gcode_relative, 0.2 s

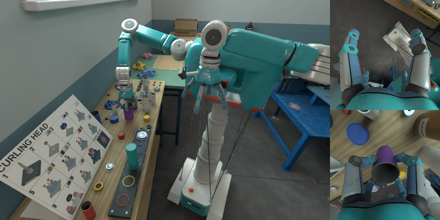R 279 -490 96, 0 0 -100, -53 85 0, 51, tips 0 -32 122, 32 0 122, 0 32 122, -32 0 122. L 418 -23 356, 0 0 -100, 0 -100 0, 126, tips 0 73 123, 73 0 123, 0 -73 123, -73 0 123. Base. Camera 930 87 663, -73 -37 -57, -46 89 2

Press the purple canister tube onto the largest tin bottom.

T1 G91 G1 X7.5 Y13.2 Z26.7 A-0.1 B0.0 C2.4 S35.5
